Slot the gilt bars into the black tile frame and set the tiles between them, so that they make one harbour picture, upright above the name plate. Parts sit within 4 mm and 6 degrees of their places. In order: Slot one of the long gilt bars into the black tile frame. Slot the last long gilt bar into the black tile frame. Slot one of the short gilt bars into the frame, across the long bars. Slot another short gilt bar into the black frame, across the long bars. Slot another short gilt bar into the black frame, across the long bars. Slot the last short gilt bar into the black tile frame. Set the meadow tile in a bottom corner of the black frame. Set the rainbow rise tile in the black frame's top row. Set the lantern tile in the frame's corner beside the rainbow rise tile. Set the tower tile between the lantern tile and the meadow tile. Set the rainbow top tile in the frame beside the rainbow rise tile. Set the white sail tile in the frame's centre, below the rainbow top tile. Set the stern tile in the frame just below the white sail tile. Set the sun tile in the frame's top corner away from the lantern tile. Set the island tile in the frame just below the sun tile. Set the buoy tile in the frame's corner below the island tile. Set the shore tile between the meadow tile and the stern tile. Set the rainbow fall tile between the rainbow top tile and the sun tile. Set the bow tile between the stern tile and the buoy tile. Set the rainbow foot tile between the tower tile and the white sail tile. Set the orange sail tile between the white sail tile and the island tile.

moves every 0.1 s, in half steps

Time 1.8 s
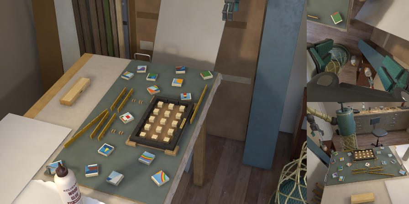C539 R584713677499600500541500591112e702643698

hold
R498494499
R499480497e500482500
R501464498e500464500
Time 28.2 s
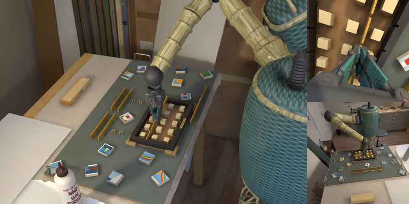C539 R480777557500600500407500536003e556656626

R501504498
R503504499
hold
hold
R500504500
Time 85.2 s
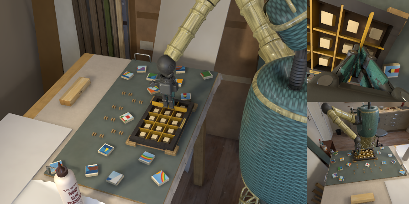C539 R495775575501600499538500593003e573640625

R498500499499498497500
R498500499499500497500
hold
hold
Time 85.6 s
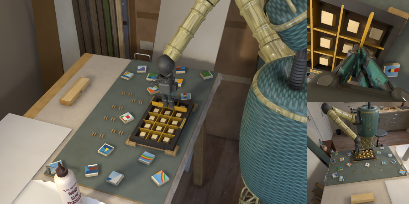C539 R495775575502600499537500593003e572640624

hold
R500502500
R501504498
R501506498
R500506500499500497500
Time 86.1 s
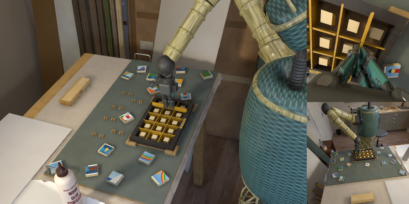C539 R495775575502600499537500593003e572641624

R500506500
R498508499
R498508499
R500510500e498510506
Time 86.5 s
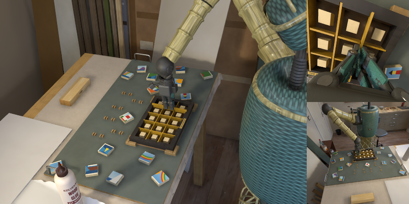C539 R495777575503600499537500593003e570641624

R501510498
R501508498
R500506500
R498506499
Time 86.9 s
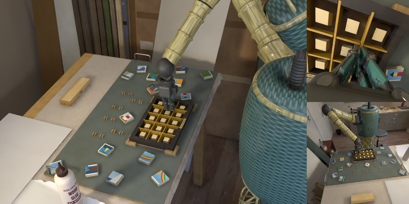C539 R495779575503600499537500593003e570643625

hold
R501502498500500500510
R501502498500500500503
hold
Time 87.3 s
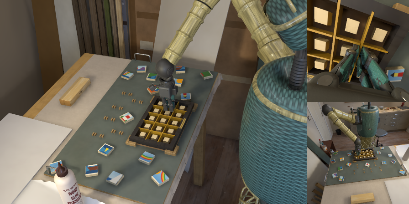C539 R495780575504600499537500593008e569643625

R498500499500500500497
hold
R500498500499500502503
hold
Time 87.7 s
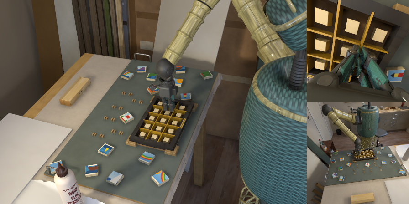C539 R495780575503600498537500593008e569643625

hold
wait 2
R501500498
hold
hold
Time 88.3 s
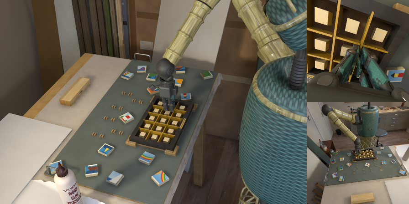C539 R495780575503600498537500593008e570643625

hold
R498488499
R500476500500500500540
R502470501500498500540
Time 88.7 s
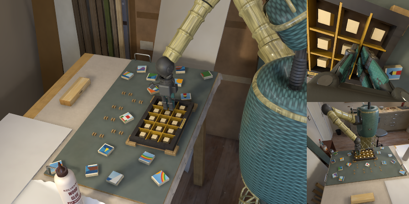C539 R495777575503600498537500593020e571642625

R506470506500494500540
R517480521500482500529e541506517
R532494540500466500500e559524534
R549500565499446502500e589532543
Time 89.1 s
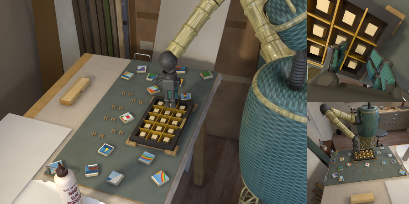C539 R500773582503600499518501598060e581643629

R562500581499430502500e614544548
R569498585499424502500e629554548
R569498588499422502500e631560540
R568500590500422500500e630568532
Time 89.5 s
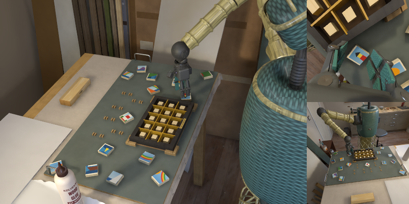C539 R515773601501600498460502592060e609655639

R568500590500422500500e632576524
R560498580502430501500e617574514
R546500561503446499500e587564509
R534500546503460499500e564552504
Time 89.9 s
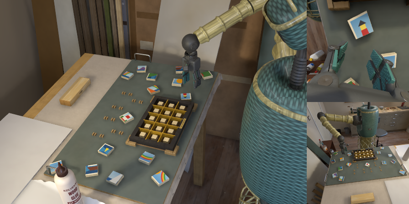C539 R527773617500600499423501563060e635672644

R530498541503464499500e559550500
R532498540501464498500e559562500
R528498535501468498500e558584502
R519498526503478499500e548620503
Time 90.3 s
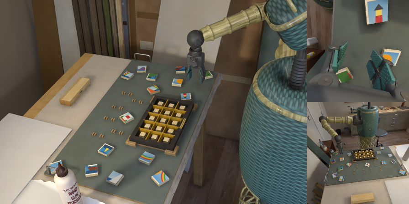C539 R534773625500600499409500542060e649688644

R511500519503484499500e539640502
R511500517501486498500e529632492
R514498516501486498500e517614489
R514498516503486499500e518586488
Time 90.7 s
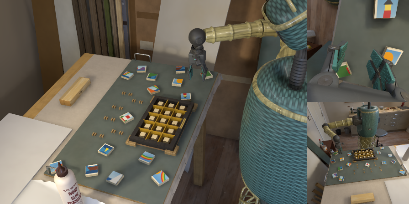C539 R536773629500600499405500532060e655719643

R514500516501486498500e512560489
R514498516501486498500e511540490
R514498516502486501500e512532489
R514498516500486500500e511526490
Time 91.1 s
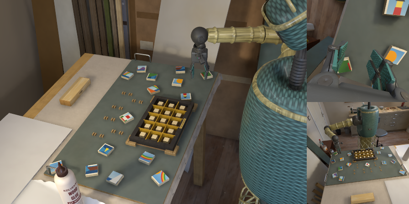C539 R539773633500600500402500520060e658730640

R514498516500486500500e508524491
R512500518501486498500e510522492
R520500527503476499500e514534485
R540498552502454501500e527554472
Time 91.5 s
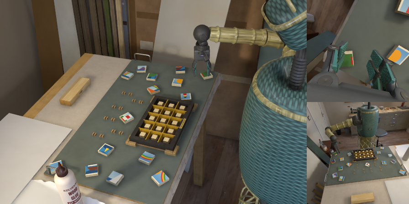C539 R544773639500600500400500503060e661737637

R551502561500446500500e536546471
R541510551500456500500e534512481
R523514531501472498500e524490492
R508516513501488498500e516482498
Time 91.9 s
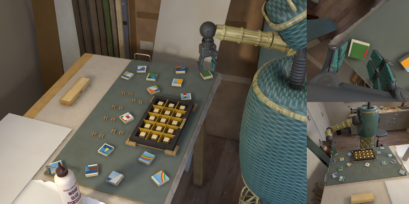C539 R552776650499600499403499474060e668742633

R501512498503496499500e509482501
R499506494
hold
hold
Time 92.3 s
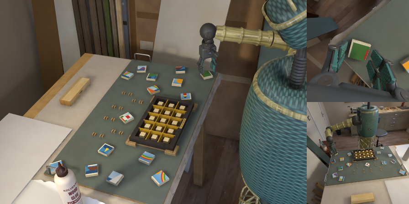C539 R552777649500600501404500473060e669740633

hold
hold
R500512500e504488500
R500526500e508474503
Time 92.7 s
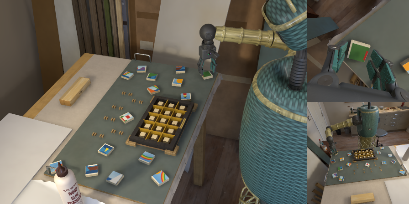C539 R551779649500600501404500474060e669739633

R498528499498500499500e505480503
R497520498e501492503
R498512496e502496501
R499506494e503502499
